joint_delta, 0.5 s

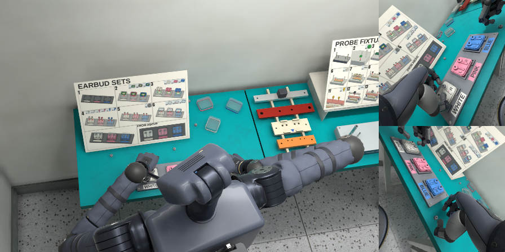R joints 38 84 -96 139 -6 -44 80, 295 -265 25, 0 0 -100, 95 30 0, 13, tips 18 27 106, 17 66 108, 7 43 74, -10 40 66, -22 39 60. L joints 21 25 -54 120 20 -75 21, 398 5 45, 0 0 -100, -74 67 0, 12, tips 18 -28 107, 17 -67 110, 7 -44 74, -10 -40 66, -21 -39 59. Torso joints 733. Base. Camera -299 273 1659, 44 -26 -86, -39 -92 7

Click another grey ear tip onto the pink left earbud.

R500500500500499500500500t500500500i500500500m500500500r500500500l500500500 L576362477338486504489501t500501500i500500498m500500500r500500500l500500500 B500500500
